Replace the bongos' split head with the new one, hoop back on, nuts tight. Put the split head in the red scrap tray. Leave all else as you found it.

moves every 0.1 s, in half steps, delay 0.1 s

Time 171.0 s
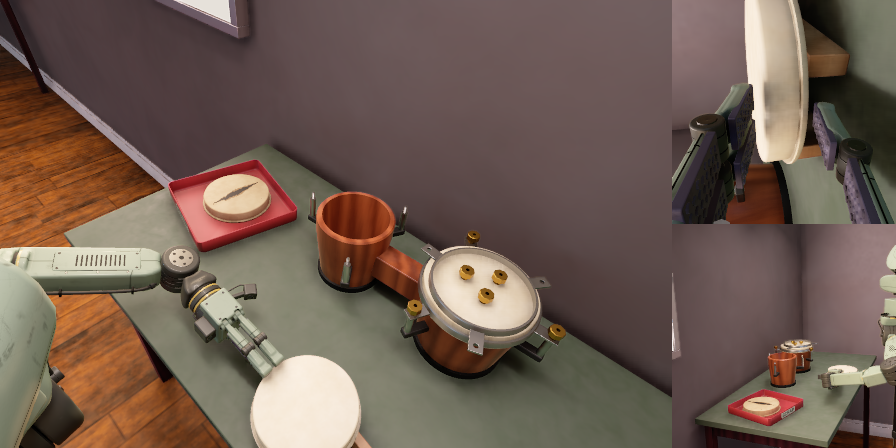C542 R482662333573523436482597515041e359619337

hold
hold
hold
hold
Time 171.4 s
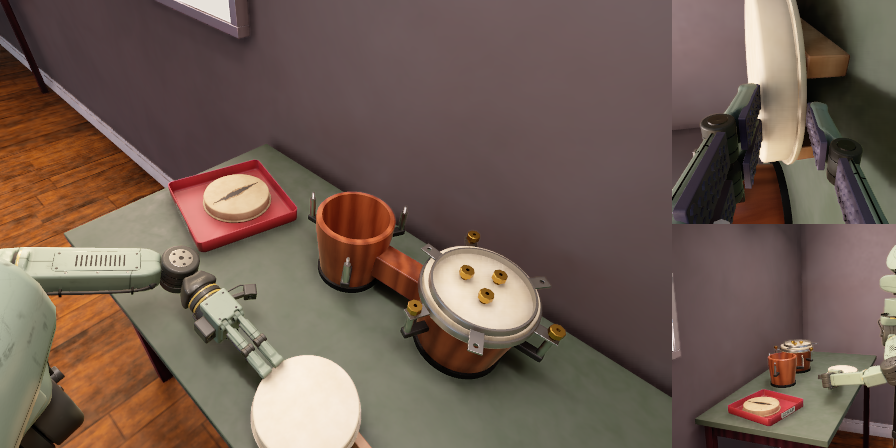C542 R482662333573523436482597515030e359619337

hold
R500500500500500500493
R500498500500500500504
R500484500
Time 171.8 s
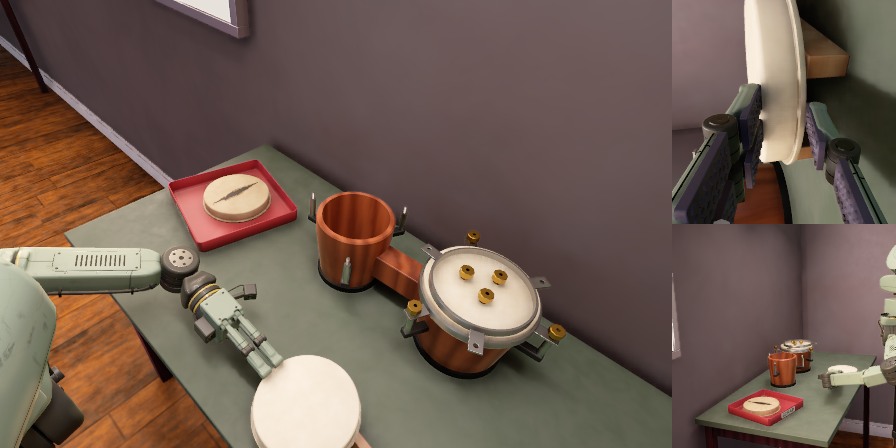C542 R482662333573523436482597515030e359619337

R500472500
R500476500
hold
hold
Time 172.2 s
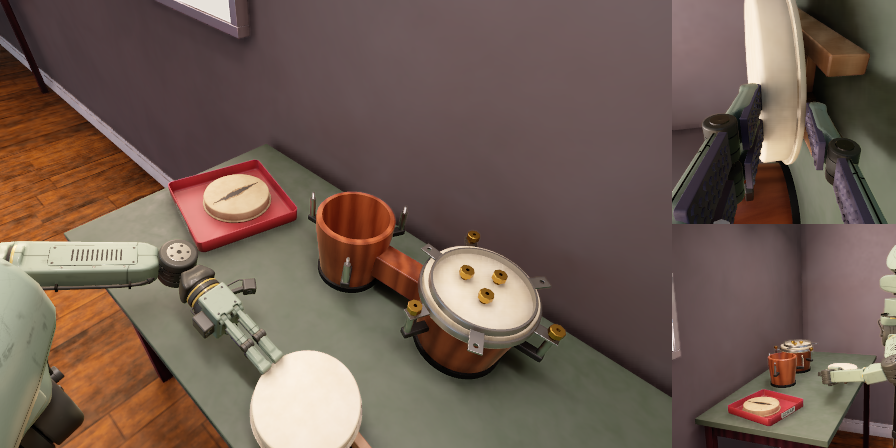C542 R482658333573524436482597515030e358617337

hold
hold
hold
R501478505501494498500
R505452515501486498500
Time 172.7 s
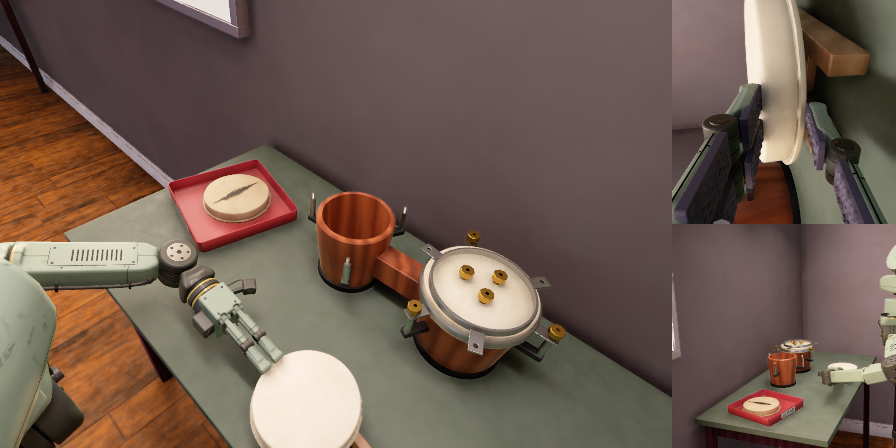C542 R482658333573523436482597515030e358617337

R508424530500476500500
R512410544498466499500
R516402560498456499500
R519408571499452497500
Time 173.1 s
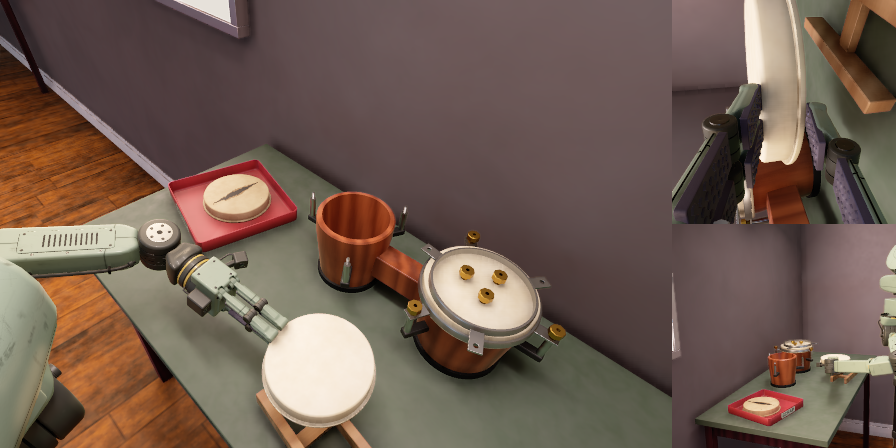C542 R484642340584524452479597512030e353610332

R522416582499448497500
R524426587499446497500
R524440595499446497500
R527454601501446498500
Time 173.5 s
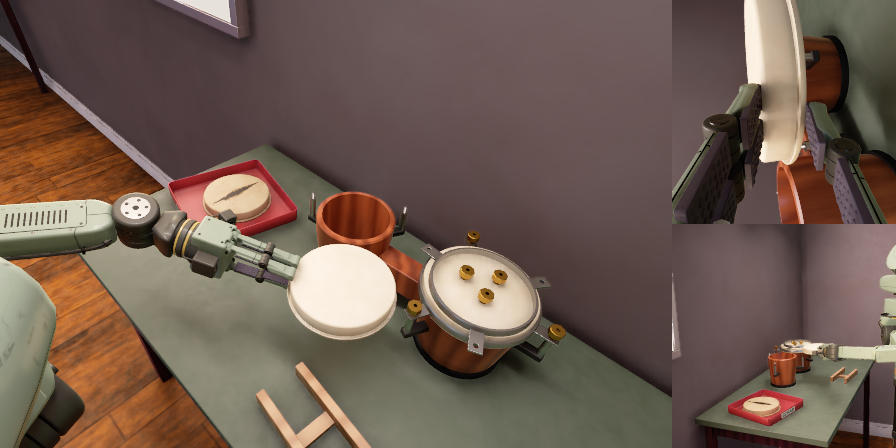C542 R489625357596524486476597503030e350599326

R529470606501446498500
R529484611501448498500
R526506607500452500500
R524526595500458500500
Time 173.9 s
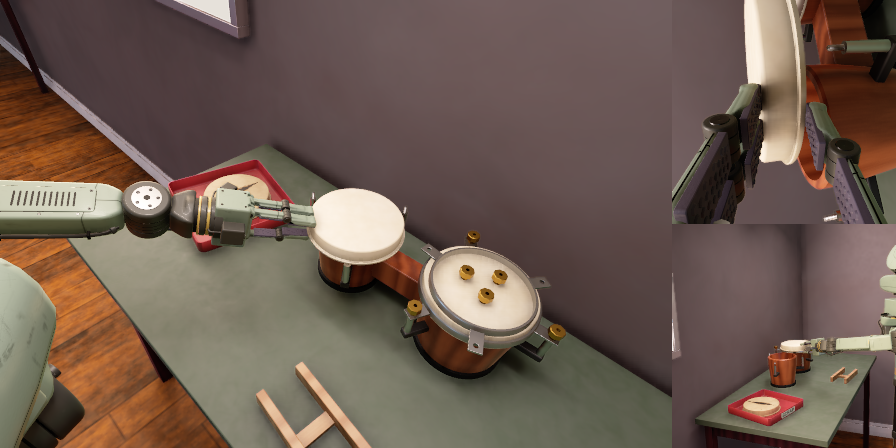C542 R495620379595523522477597494030e354588331

R517538567500470500500
R509538540500484500500
R503526518500492500500
hold
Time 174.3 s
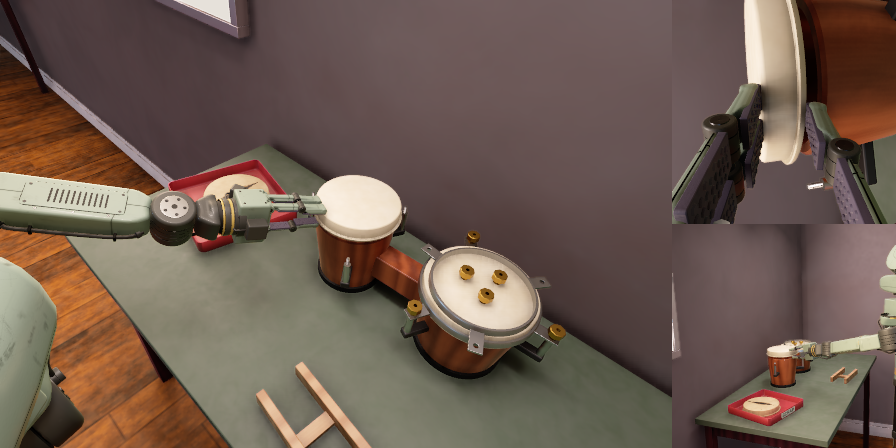C542 R498627391589523539479597490030e361586340

hold
hold
R500504500
R498508499
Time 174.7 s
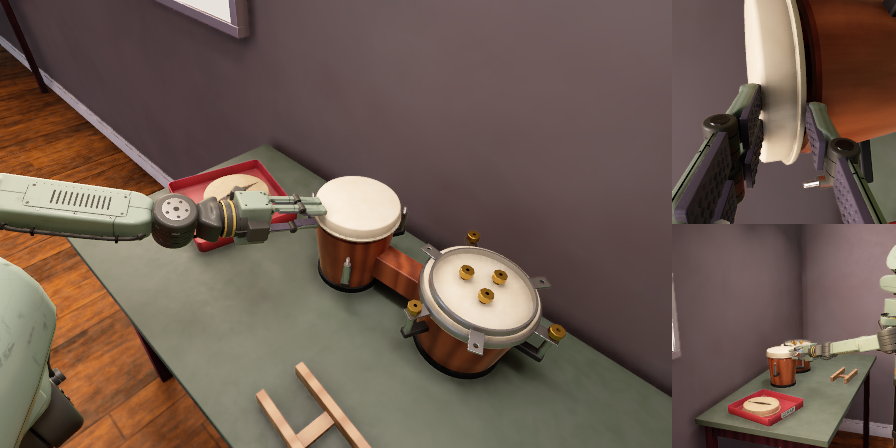C542 R498627392589524540479597490030e361586341

R498510499
R498512499
R500512500
R500510500
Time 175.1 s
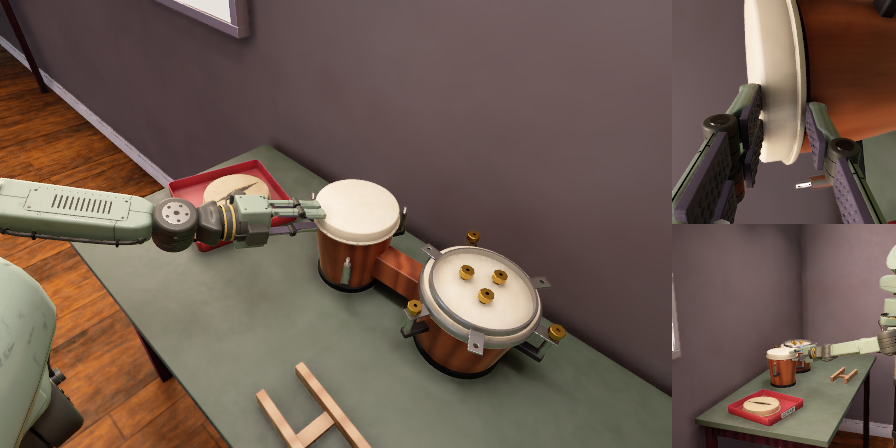C542 R498629391589524539479597490030e361588341

R500510500
R500512500
R500512500
R500512500
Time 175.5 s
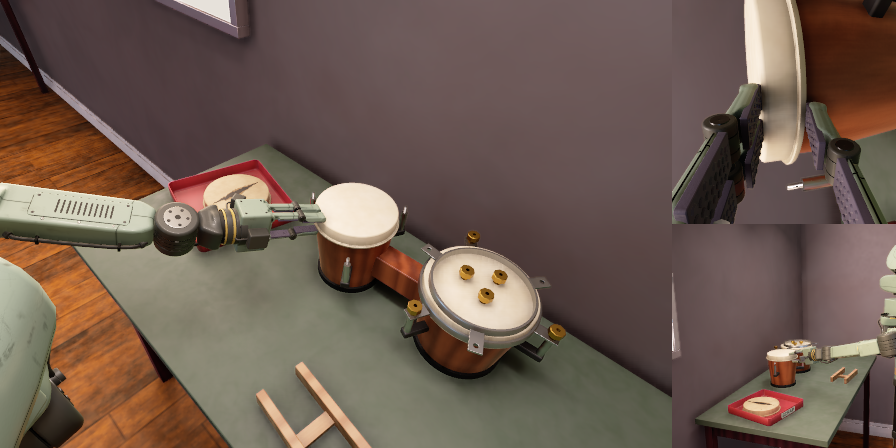C542 R498632392589524539479597490030e361591341

R500512500
R501512498
R501512498
R500512500
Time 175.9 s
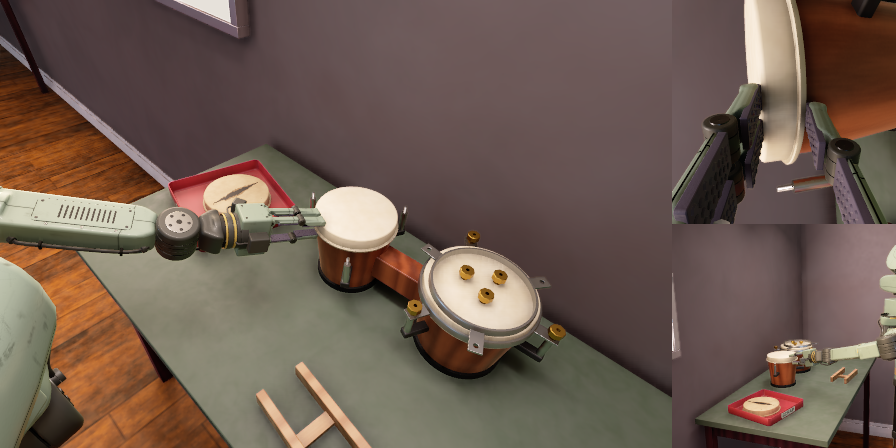C542 R498634391589523540479597490030e361593342

R500512500
R500510500
R500508500
hold
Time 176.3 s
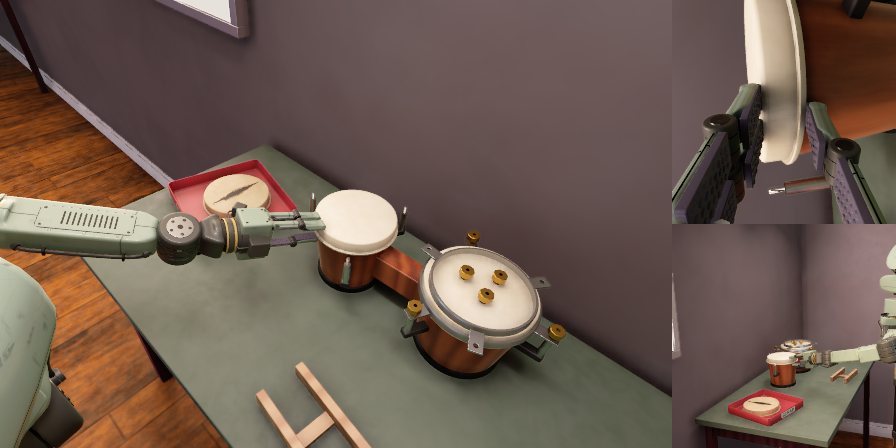C542 R498636391589522540480597490030e360597342

R500498500500500500500
hold
hold
hold
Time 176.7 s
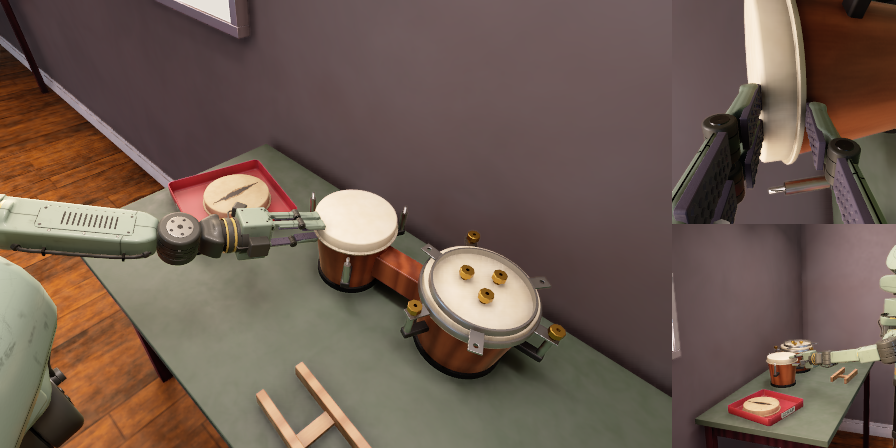C542 R498636392589523540480597490030e360597342

hold
hold
R500498500501500503511
hold
hold
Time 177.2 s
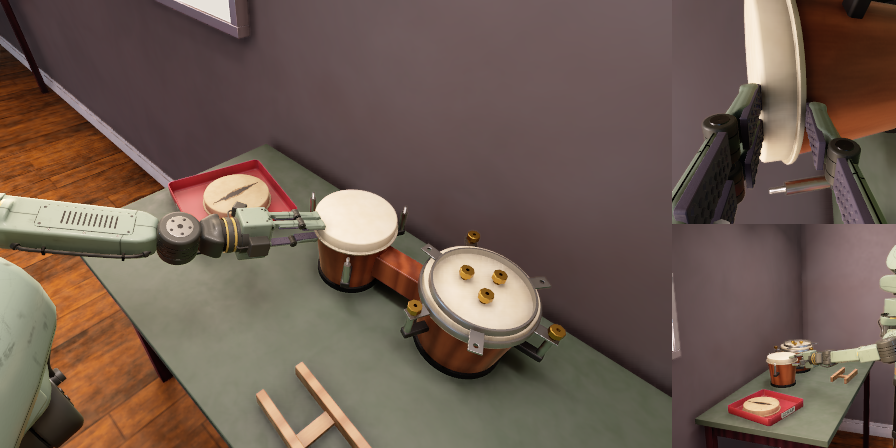C542 R498636391589523540479597490030e361596342

hold
R493498496
R480494486501502498500
R478490474501504498500
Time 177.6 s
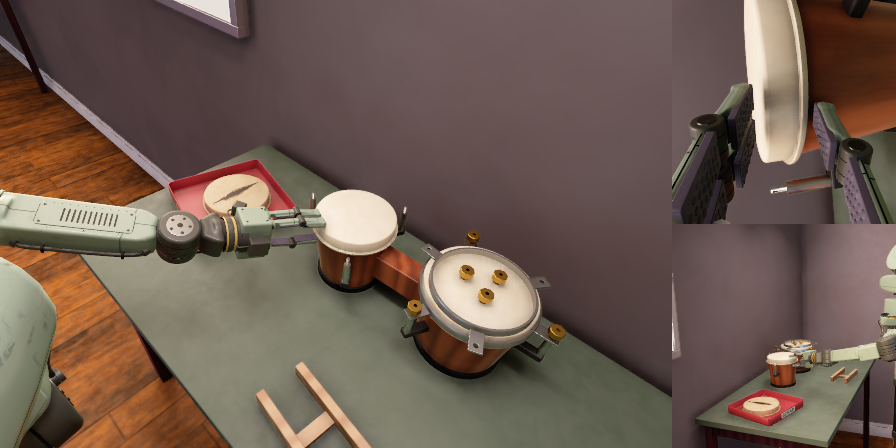C542 R497636391589524540478597491041e360595342

R493486459502510497500
R520484440502518492500
R545482422504524489500
R563482410503530486500
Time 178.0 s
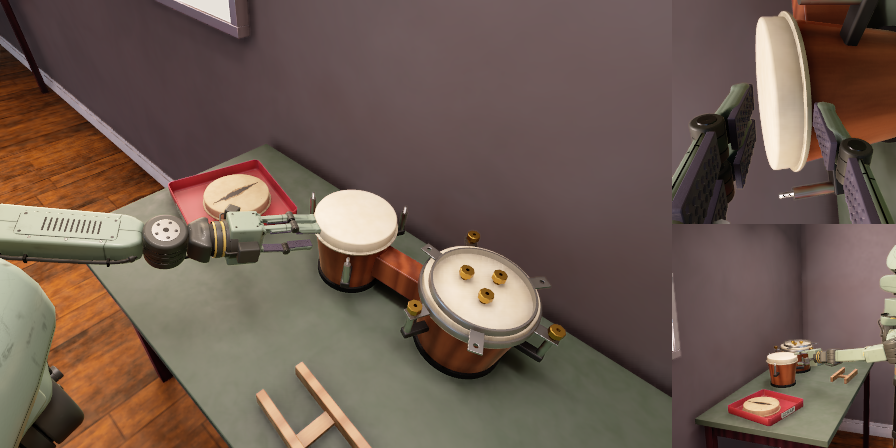C542 R496633383592520533481598493041e356598337

R576482403503534486500
R580486405501534487472
R583488407501536487500
R584490410501536487500
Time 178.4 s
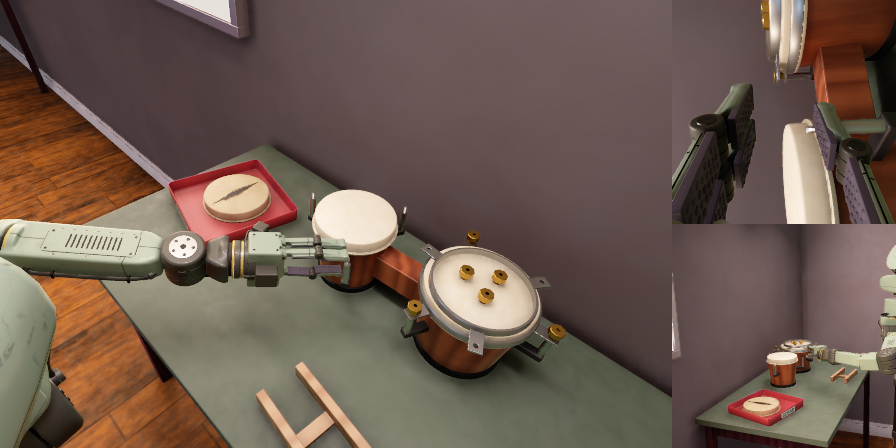C542 R511630363599510512490599499040e362610343

R587492412501536487500
R592496412500536488500
R593502418499536490500
R594512429499532495500
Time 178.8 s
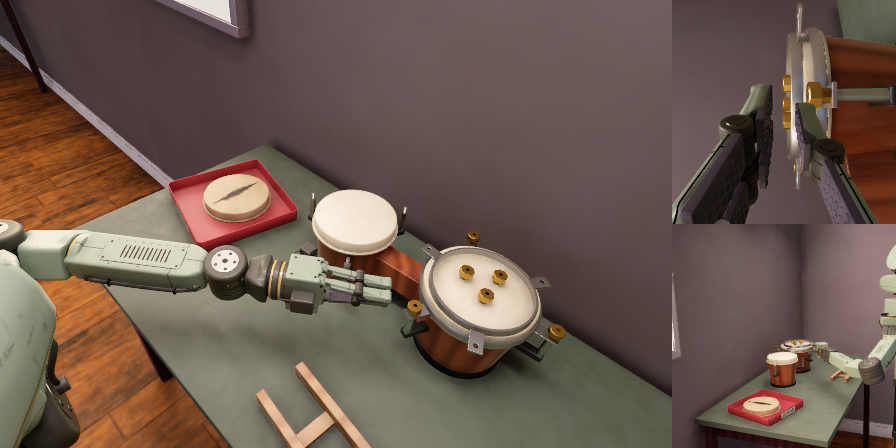C542 R529628345599501486499600501013e378623355

R592524452498524499500
R584526470499516502500
R566518485501506503500
R541508493
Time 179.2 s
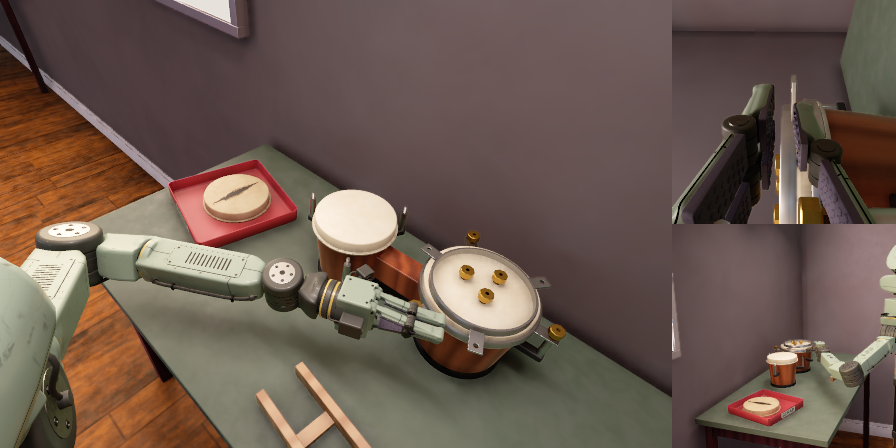C542 R549632333594499467501600499013e401631364

R519504499
R505502503
hold
hold
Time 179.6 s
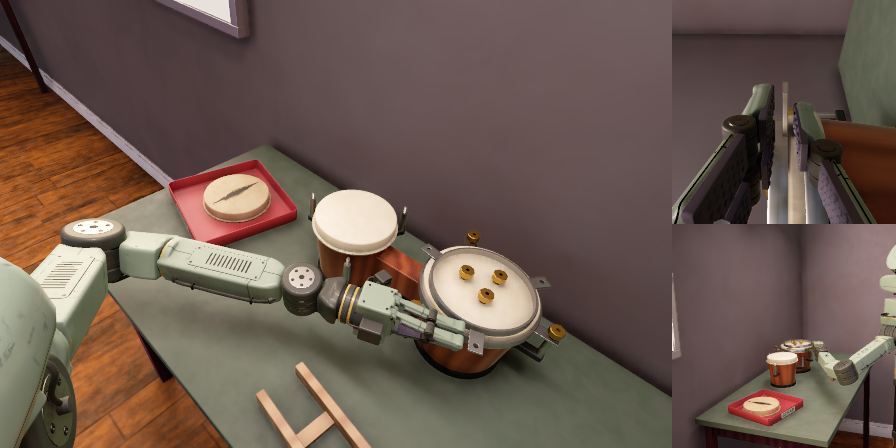C542 R554633332594500467500600500013e407631366

R506500497
R515500495
R519502495
R518502497
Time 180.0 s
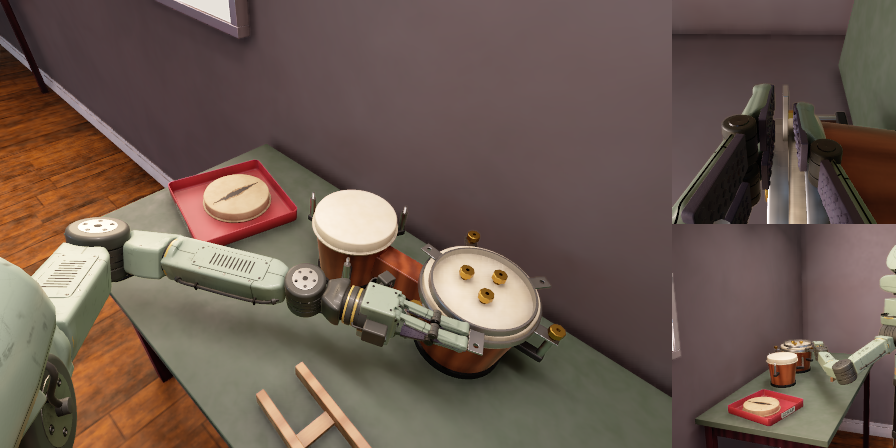C542 R556633331594500467500600500013e409630366

hold
hold
R500500500
R500500500500500500487
hold
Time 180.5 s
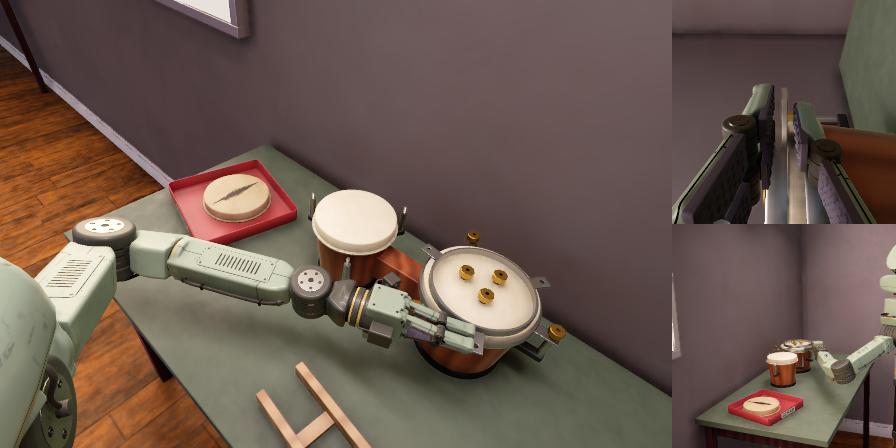C542 R558633331595500467500600500013e411631367

hold
hold
hold
hold
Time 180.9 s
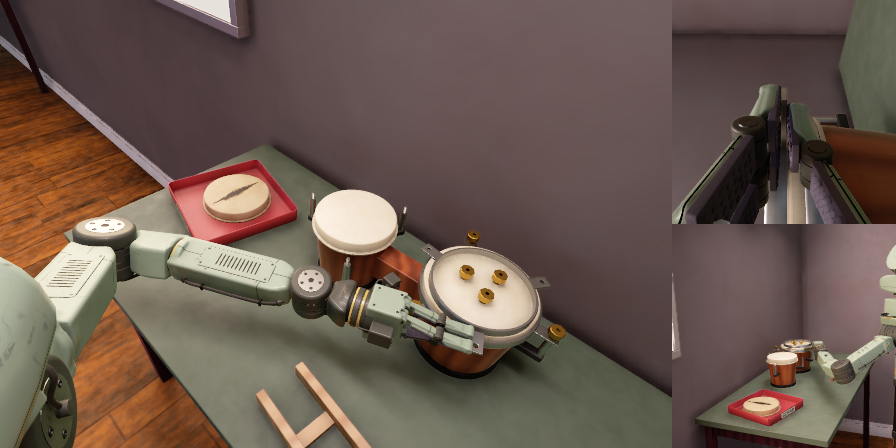C542 R558633331595500467500600500004e411631367

hold
hold
hold
hold
R500492500
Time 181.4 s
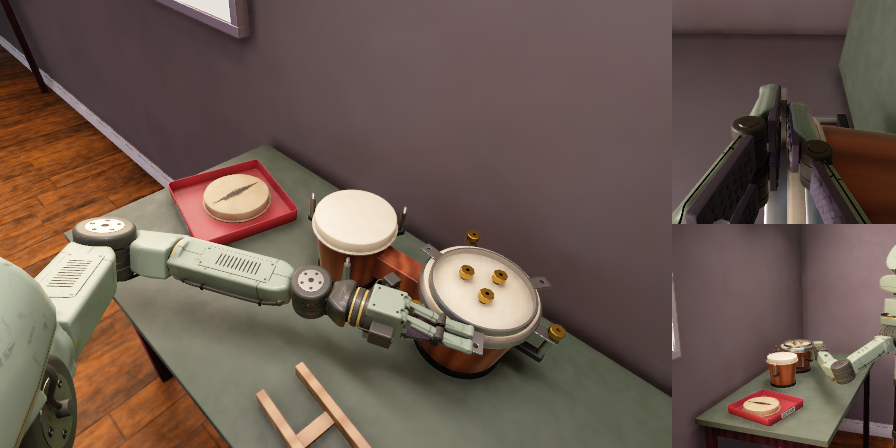C542 R558633331594500467500600500004e411631367

R500480500
R500470500
R499466497
R501472498504500498500
